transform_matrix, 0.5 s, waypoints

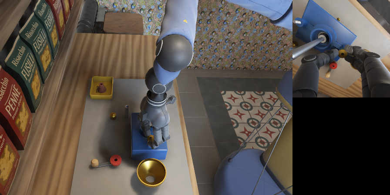R 813 -94 137, 1 0 -100, -25 97 0, 15, tips 0 -19 176, 15 18 177, -15 21 177. Camera 1050 344 843, -29 -63 -72, -93 36 7
matrix: -0.968 -0.253 0.006 0.813 -0.253 0.968 0.003 -0.094 -0.007 0.001 -1.000 0.137; gripper: 0.015; thumb: 0.000 -0.019 0.176; index: 0.015 0.018 0.177; middle: -0.015 0.021 0.177

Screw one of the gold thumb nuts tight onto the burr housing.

matrix: -0.881 -0.473 0.001 0.814 -0.473 0.881 0.007 -0.094 -0.004 0.006 -1.000 0.136; gripper: 0.024; thumb: 0.000 -0.024 0.176; index: 0.015 0.022 0.178; middle: -0.015 0.025 0.178
